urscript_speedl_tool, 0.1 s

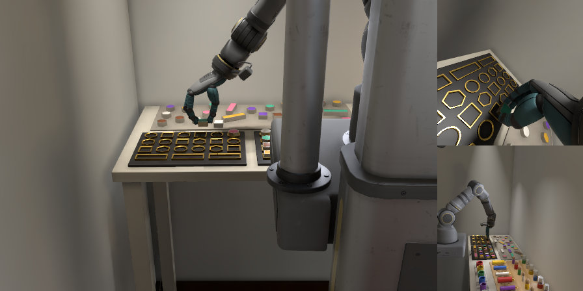R -44 379 973, 0 100 0, -100 0 2, 19, tips 12 25 105, 18 56 105, 3 56 105. Base. Camera 430, -1 42 91, 100 2 0

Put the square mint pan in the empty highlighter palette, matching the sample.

speedl(in_tool([0.002, -0.001, 0.026, 0.00, 0.00, 0.00]), a=5)
rq_move(243)
set_thumb([0.000, 0.000, 0.000])
set_index([0.000, 0.000, 0.000])
set_middle([0.000, 0.000, 0.000])
set_base([0.000, 0.000, 0.00])
